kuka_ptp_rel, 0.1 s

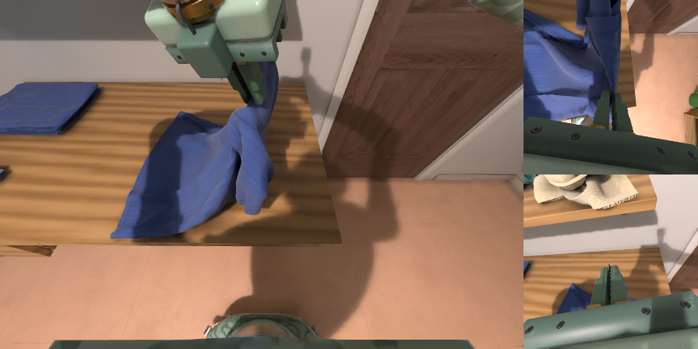R joints 126 14 -87 85 -148 86 41, 691 6 1110, 83 16 -53, 19 -98 0, 3. L joints 122 24 -69 116 133 -114 -65, 452 12 1060, 32 -28 -90, -33 -93 17, 6. Torso joints 183. Base. Head 0 54. Camera 212 0 1204, 58 0 -81, 0 -100 0

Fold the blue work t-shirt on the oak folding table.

R: PTP_REL {A1 -0.37, A2 -0.06, A3 0.02, A4 -0.19, A5 -0.05, A6 -0.12, A7 -0.07}
R: GRIP(0.6)
L: PTP_REL {A1 -0.26, A2 0.08, A3 -0.20, A4 0.19, A5 -0.47, A6 0.25, A7 -0.10}
L: GRIP(7.1)
SET_torso({t1 3.6})
